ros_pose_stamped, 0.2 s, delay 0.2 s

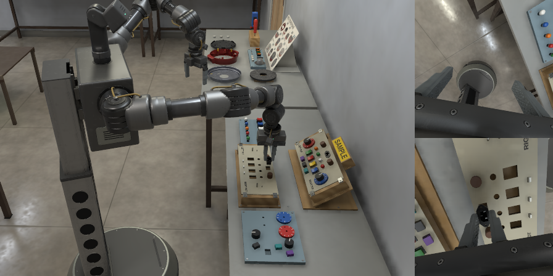R 650 -215 106, 0 0 -100, -95 33 0, 20. L 481 284 268, 0 0 -100, 47 -88 0, 110. Camera 1 -1415 1069, 25 80 -54, 95 -30 0
right_pose: {position: {x: 0.6504, y: -0.2152, z: 0.1064}, orientation: {x: 0.581, y: -0.814, z: 0.001, w: 0.000}}
right_gripper: {position: 0.0197}
left_pose: {position: {x: 0.4815, y: 0.2840, z: 0.2681}, orientation: {x: -0.970, y: -0.242, z: -0.001, w: 0.000}}
left_gripper: {position: 0.1100}

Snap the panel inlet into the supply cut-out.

right_pose: {position: {x: 0.6531, y: -0.2112, z: 0.0879}, orientation: {x: 0.581, y: -0.814, z: 0.001, w: -0.002}}
right_gripper: {position: 0.0000}
left_pose: {position: {x: 0.4813, y: 0.2830, z: 0.2685}, orientation: {x: -0.970, y: -0.242, z: -0.001, w: 0.001}}
